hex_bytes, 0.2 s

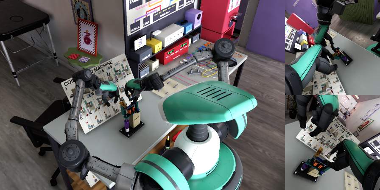R -61 844 979, -17 97 16, -73 -23 64, 19, tips 14 22 125, 15 67 126, 7 43 75, -10 40 66, -21 39 60. L -145 804 895, 3 100 2, -82 4 -57, 9, tips 15 -30 124, 15 -64 126, 7 -44 74, -10 -40 66, -21 -39 59. Base. Camera 1950, 0 65 76, 100 0 0

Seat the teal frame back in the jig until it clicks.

7CD7E67E689284F814D3480683D7F9800800800800800800800800800800800800800800800800800800E80800800800800800800800800800800800800800800800800800800
